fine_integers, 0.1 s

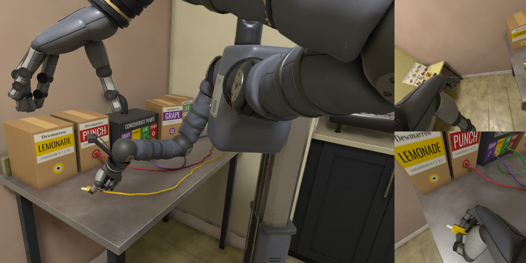R 503 -47 56, 52 29 -80, 6 -95 -30, 6, tips 17 32 107, 19 60 107, 7 45 63, -11 43 56, -22 42 51. L 386 315 441, 0 0 -100, -100 0 0, 96, tips 15 12 123, 21 -106 124, 4 -106 125, -13 -107 122, -28 -104 102. Base. Camera 237 682 523, -10 -95 -30, -99 8 8
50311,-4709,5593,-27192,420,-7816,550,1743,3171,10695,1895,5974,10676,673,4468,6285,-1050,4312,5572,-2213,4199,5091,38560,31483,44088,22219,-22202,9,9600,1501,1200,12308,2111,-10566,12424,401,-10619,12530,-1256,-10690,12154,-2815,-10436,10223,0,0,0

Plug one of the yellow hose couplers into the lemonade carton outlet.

52783,-7221,5900,-26816,2580,-7873,0,1860,4163,10102,2023,5035,10265,675,4477,6287,-1072,4345,5551,-2150,4118,5118,38543,31464,44092,22216,-22199,12,9600,1500,1195,12310,2112,-10563,12425,401,-10616,12531,-1257,-10692,12153,-2816,-10435,10223,5,0,2
